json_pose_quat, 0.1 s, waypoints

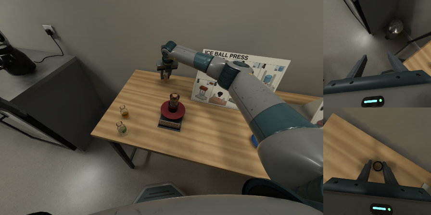R 846 -125 38, 39 1 -92, 3 -100 0, 39. L 430 507 210, 27 21 -94, 60 -80 0, 77. Base. Head -7 50. Camera 132 -8 560, 63 -8 -77, -13 -99 0
{"right": {"position": [0.846, -0.125, 0.038], "rotation": [0.003, -0.980, -0.017, -0.198], "gripper": 0.039}, "left": {"position": [0.430, 0.507, 0.210], "rotation": [0.055, -0.934, -0.310, -0.165], "gripper": 0.077}, "base": [0.000, 0.000, 0.000], "head": [-0.128, 0.877]}

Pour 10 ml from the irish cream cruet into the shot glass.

{"right": {"position": [0.841, -0.125, 0.131], "rotation": [0.004, -0.980, -0.016, -0.199], "gripper": 0.000}, "left": {"position": [0.430, 0.506, 0.210], "rotation": [0.053, -0.936, -0.305, -0.165]}, "head": [-0.114, 0.873]}
